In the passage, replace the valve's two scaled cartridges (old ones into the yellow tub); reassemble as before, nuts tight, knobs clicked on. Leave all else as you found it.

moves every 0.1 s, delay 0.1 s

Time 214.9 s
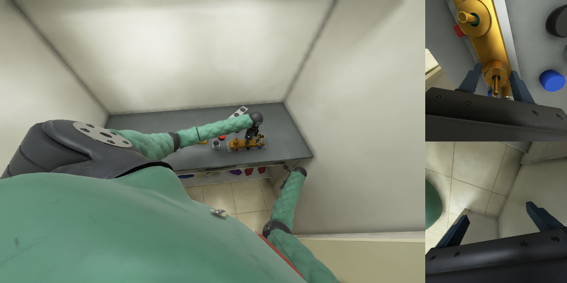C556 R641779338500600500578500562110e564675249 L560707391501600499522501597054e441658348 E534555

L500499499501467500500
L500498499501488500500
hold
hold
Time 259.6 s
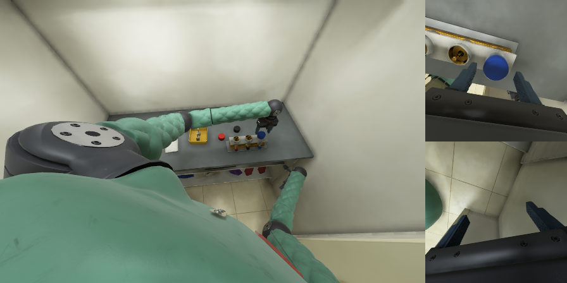C556 R641779338500600500578500562110e564675248 L580686394500600500599500514072e456636371 E534555

L471494524
L464508530
L463517532
L464522531e479496502
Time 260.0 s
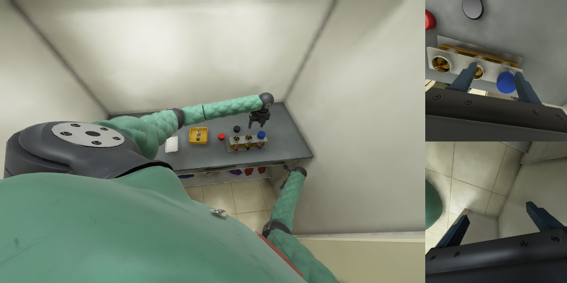C556 R641779338500600500578500562110e564675248 L566687407500600499599500514072e444633373 E534555

L467523529e482496501
L468525528e485499499
L469528526e488501498
L472528523
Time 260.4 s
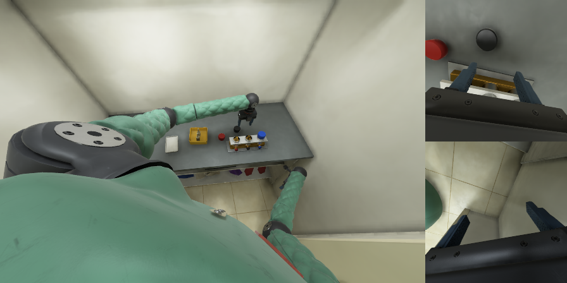C556 R641779338500600500578500562110e564675248 L552699419500600499599501514072e435632373 E534555

L480524517
L489517509
L496507502
hold
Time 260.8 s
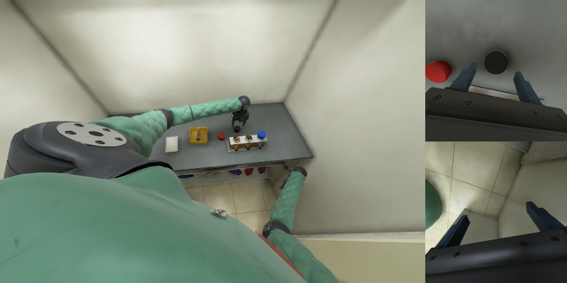C556 R641779337500600500578500562110e564675248 L546707424500600499599500514072e433633372 E534555

hold
hold
L501513499
L501528499
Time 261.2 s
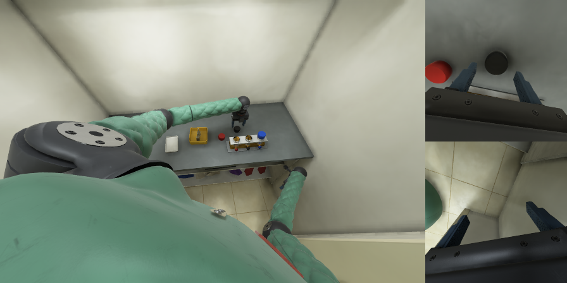C556 R641779338500600500578500562110e564675248 L546708425500600500599500514072e433634372 E534555

L501531498
L500524499
L500512499
hold
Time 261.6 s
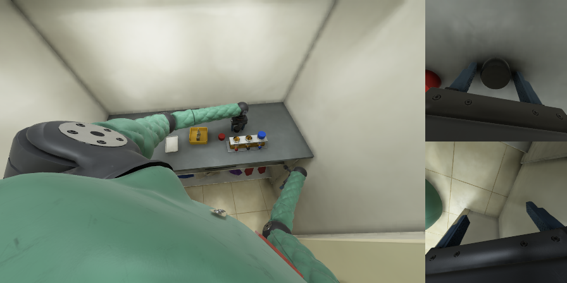C556 R641779338500600500578500562110e564675248 L546719424499600499599501514072e436637369 E534555

hold
L500498498
L500499498500500500460
L500499499500500500460
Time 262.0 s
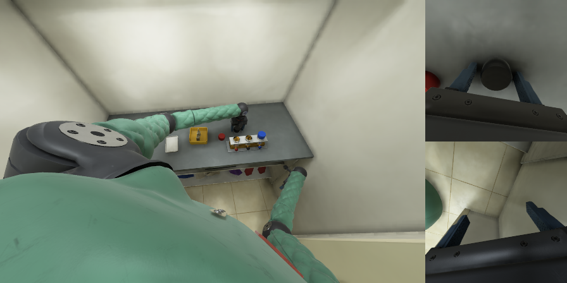C556 R641779338500600500578500562110e564675248 L546719424500600500599500514072e436638369 E534555

L500498499500500500460
L500498499501500500490
L500495498501500500490
L501481497500500500490e503494506
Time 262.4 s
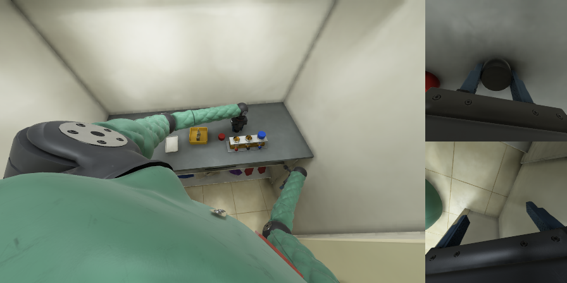C556 R641779338500600500578500562110e564675248 L546720424500600500599500514051e435638369 E534555

L502466496e500489509
L505456488
L509453477
L513457468
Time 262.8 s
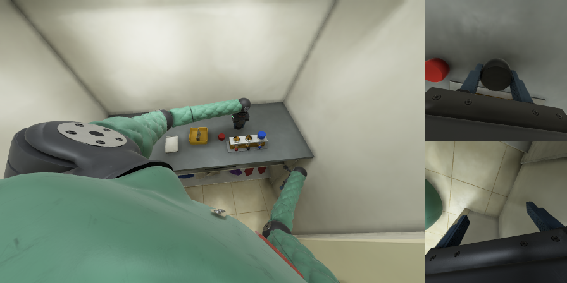C556 R641779337500600500578500562110e564675248 L548703419500600500599500514051e432634371 E534555

L515461464
L516465461
L517469459e511501501
L518477456e514503500
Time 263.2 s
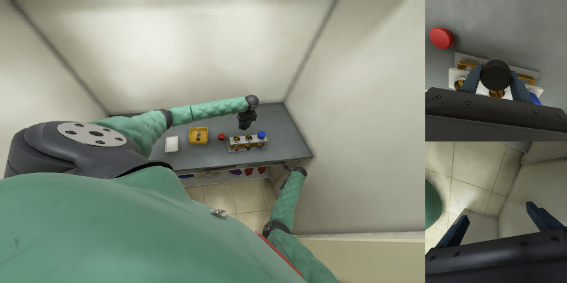C556 R641779338500600500578500562110e564675248 L555688404500600500599500514051e433633372 E534555

L517486458
L512501469
L507511482
L503510492
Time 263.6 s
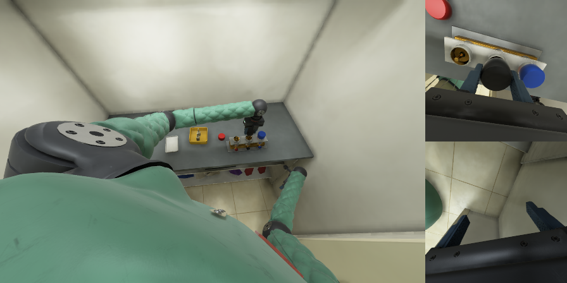C556 R641779338500600500578500562110e564675249 L560687392499600500599501514051e435636371 E534555

L501503497
hold
hold
L500501498
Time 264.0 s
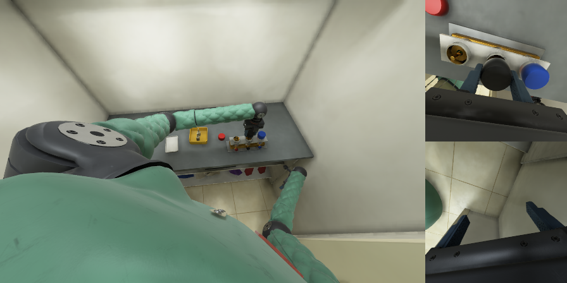C556 R641779338500600500578500562110e564675248 L560689390500600500599500514051e436637369 E534555

L500504498
L499507498
L499508499
L500506499
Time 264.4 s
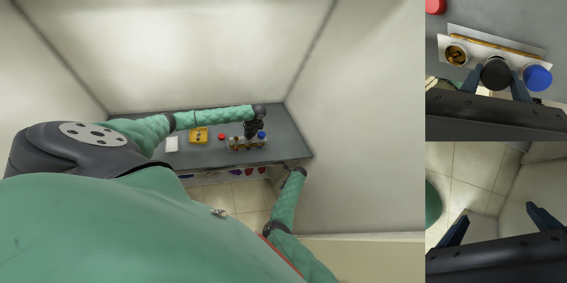C556 R641779338500600500578500562110e564675248 L560692390500600500599500514051e436638369 E534555

hold
hold
hold
L500502499
L500507499
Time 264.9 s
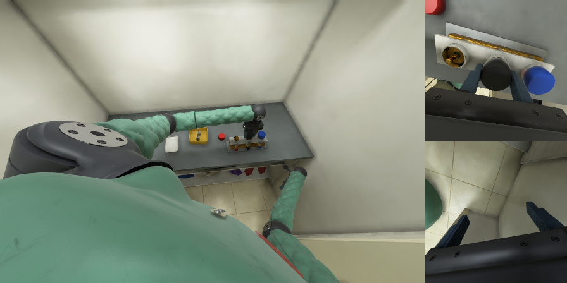C556 R641779338500600500578500562110e564675248 L560694391500600500599500514051e436638368 E534555

L500509498
L501509498
L500509499
L500512499
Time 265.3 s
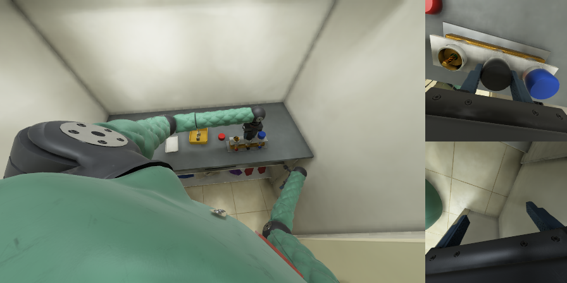C556 R641779338500600500578500562110e565675249 L561696391500600500599500514051e437640368 E534555

L500513499
L500512499
L500506499
L500500499
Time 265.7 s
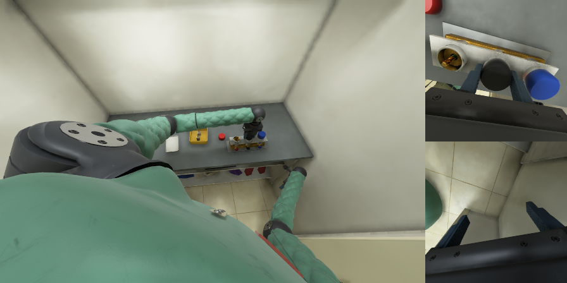C556 R642779339500600500578500562110e566675250 L561697392500600500599500514051e437640369 E534555

L500497499
L500494499
hold
hold
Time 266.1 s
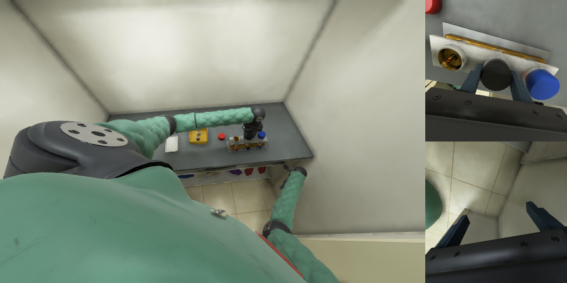C556 R641779338500600500578500562110e564675248 L560696390500600500599500514051e436640367 E534555

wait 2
L500496499
L501497499
L501498499e506497503
hold
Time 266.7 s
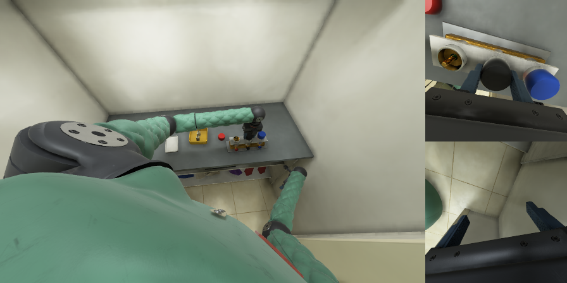C556 R641778338500600500578500562110e564675248 L560697390500600500599500514051e436639368 E534555

hold
hold
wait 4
L500499499500500500521
hold
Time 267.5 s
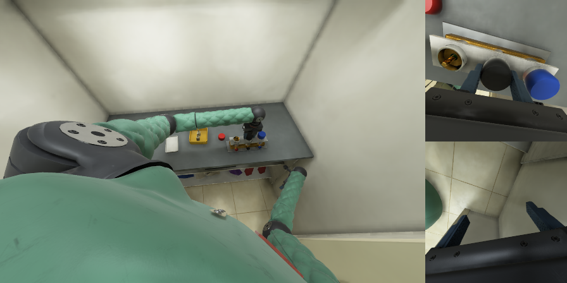C556 R641779338500600500578500562110e564675248 L560697390500600500599500514051e436639368 E534555

hold
hold
L500498498
L500485498
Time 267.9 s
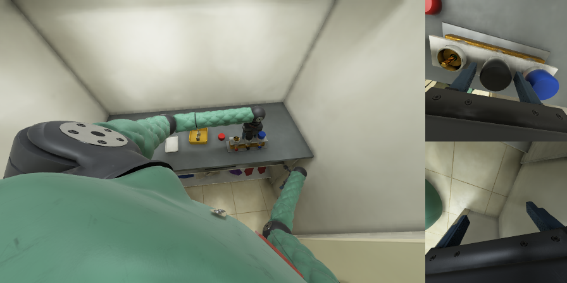C556 R641779338500600500578500562110e564675248 L560696391500600499599500514072e436639368 E534555

L500470498
L495463500
L488467503
L474482508
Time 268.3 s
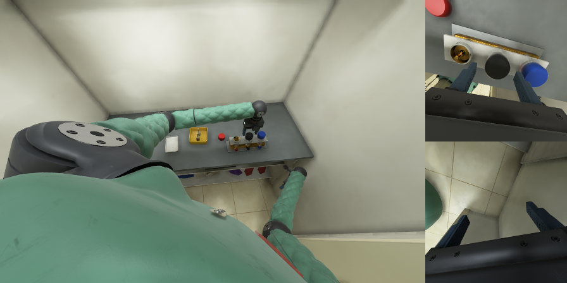C556 R641779338500600500578500562110e564675248 L558684391500600500599500514072e433635371 E534555

L461499512e468490502
L453512515e462490499
L453518515
L455523514
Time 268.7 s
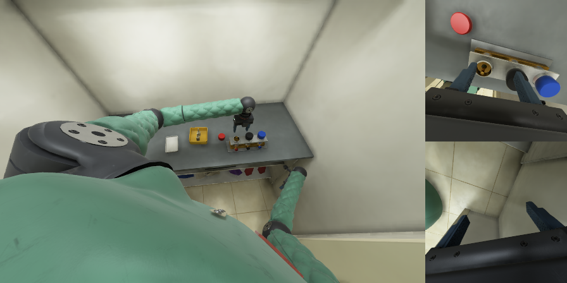C556 R641779338500600500578500562110e565675248 L540688398500600499599500514072e417631370 E534555

L458524514
L460526513
L462528512
L469527510
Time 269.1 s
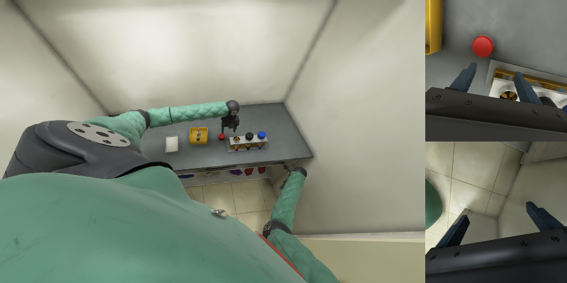C556 R642779338500600500578500562110e565675248 L522699404500600499599500514072e403629366 E534555

L478523507
L488514503
hold
hold
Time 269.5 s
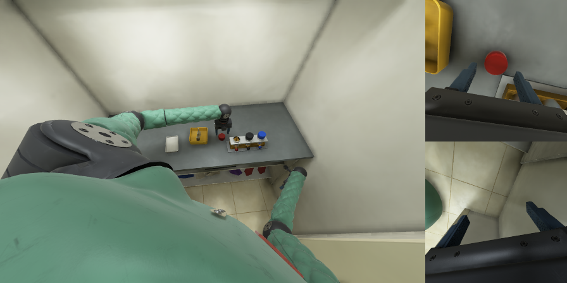C556 R642779338500600500578500562110e565675248 L516707406500600499599500514072e399629364 E534555

hold
L501513498e508505500
L500528498e511510497
L500531498e512512496
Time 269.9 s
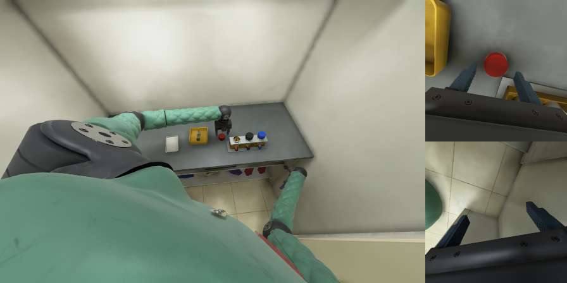C556 R642779338500600500578500562110e565675249 L516712406500600499599500514072e401631363 E534555

L500524499
L500512499
L500503498
hold
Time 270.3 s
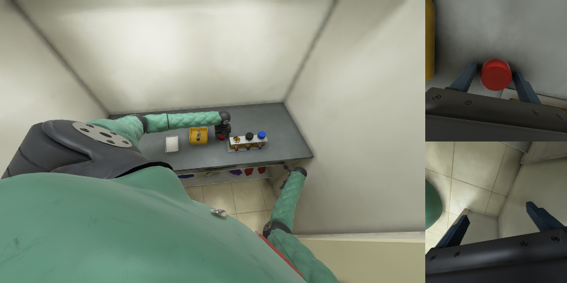C556 R642779338500600500578500562110e565675248 L516720406500600499599500514072e402633362 E534555

hold
L500498499500500500460
L500499499500500500460
L501499499500500500460
L501498499501500500460
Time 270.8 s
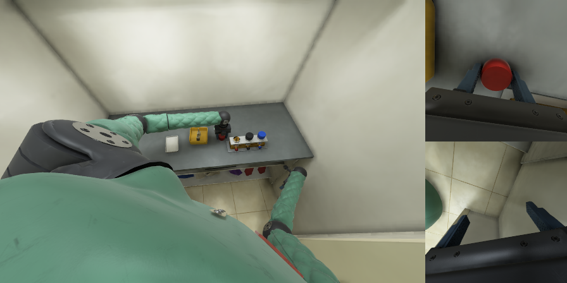C556 R642779338500600500578500562110e565675249 L516720406500600499599500514051e402633362 E534555

L500498499501500500490
L500498498500500500490
L500496498500500500490
L501483498
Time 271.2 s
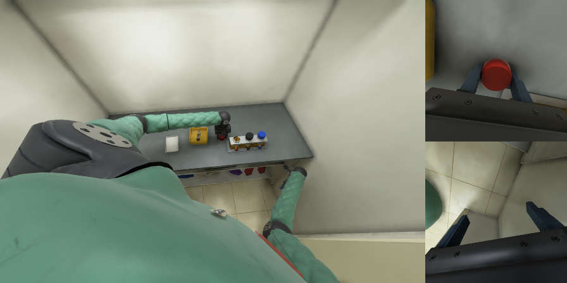C556 R642779338500600500578500562110e565675248 L516719406500600500599500514051e402633362 E534555

L503469497
L510459492
L516458486
L521459483
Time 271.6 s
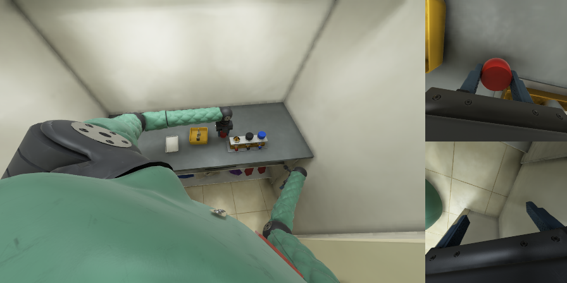C556 R642779338500600500578500562110e565675248 L520705403500600500599500514051e401630364 E534555

L525460481e518498510
L527464478e522500510
L529467477
L528475477
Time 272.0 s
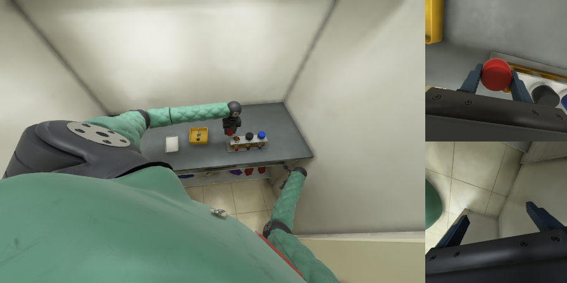C556 R642779338500600500578500562110e565675249 L531690395500600500599500514051e408630367 E534555

L527483478
L519498483500501500500
L509509491
L503509496
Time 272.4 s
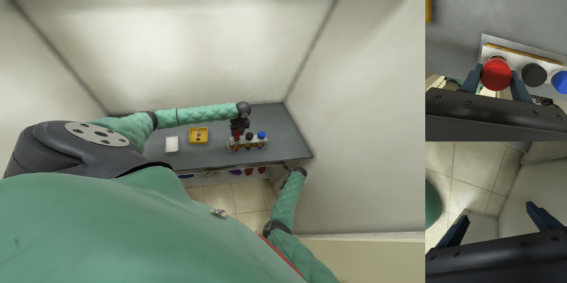C556 R641779338500600500578500562110e565675249 L539688388500600500599500513051e415633368 E534555

hold
hold
hold
L501501499
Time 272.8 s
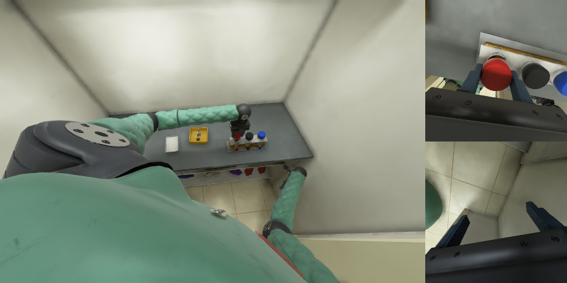C556 R641779338500600500578500562110e565675248 L539689388500600500599500513051e415634367 E534555

L501504498
L500508498
L500509499
L500505499
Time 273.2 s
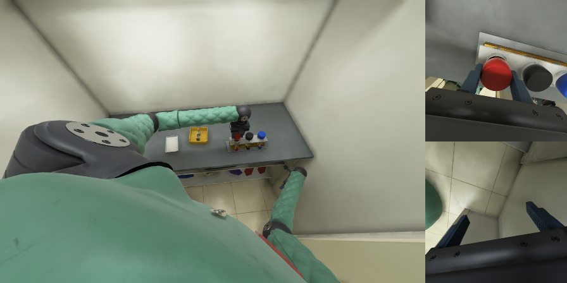C556 R641779338500600500578500562110e565675249 L539693388500600500599500513051e415635366 E534555

hold
hold
L501503499
L501507499
L500509498
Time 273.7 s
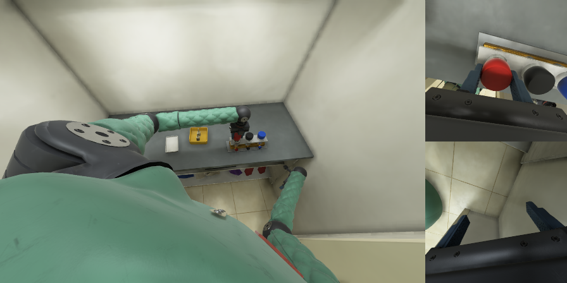C556 R641779338500600500578500562110e565675249 L539695388500600500599500513051e416636366 E534555

L500509498
L500509499
L500513498
L500514498
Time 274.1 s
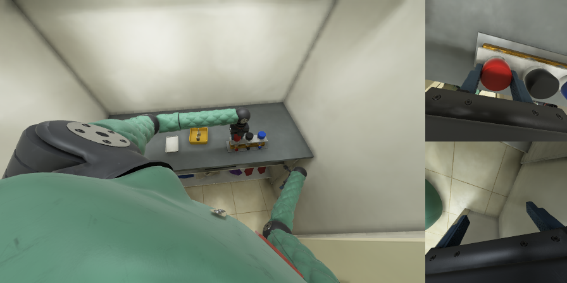C556 R642779338500600500578500562110e565675250 L540697389500600500599500513051e416636366 E534555

L500512498
L500506499e503500502
L500501499
L500497499
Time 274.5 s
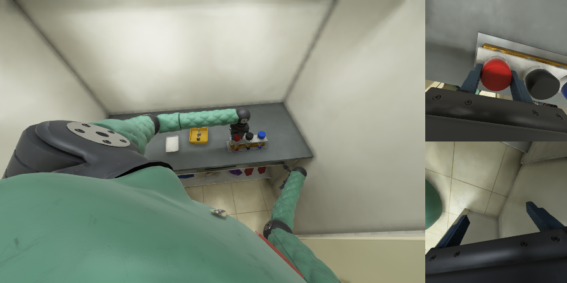C556 R642779339500600500578500562110e566675250 L540697389500600500599500513051e416636367 E534555

L500495499
hold
L501494499
hold
